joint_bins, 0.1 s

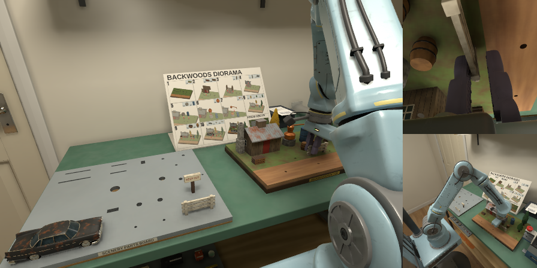R joints 19 37 -23 111 16 51 14, 449 -253 53, 0 13 -99, -100 -3 0, 15. Torso joints 518. Base. Camera -37 244 370, 88 -26 -39, -29 -96 -3

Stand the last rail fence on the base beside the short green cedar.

127 127 128 127 127 129 129 53 128 128 128 128
